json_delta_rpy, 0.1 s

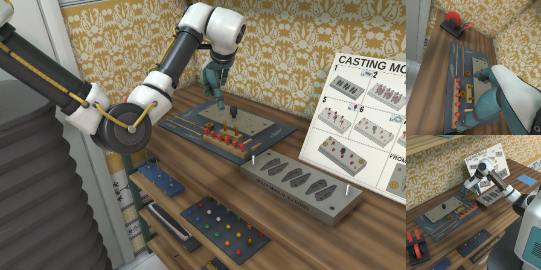R 502 -248 182, -2 -3 -100, 55 83 -3, 96, tips 15 -12 123, 21 106 124, 4 106 125, -13 107 122, -28 104 102. Base. Camera -108 -789 522, 62 62 -48, 66 -75 -10

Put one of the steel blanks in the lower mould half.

{"arm": {"position": {"x": -0.3, "y": 10.6, "z": -2.4}, "rotation": {"roll": 0.4, "pitch": -0.1, "yaw": 0.9}}}
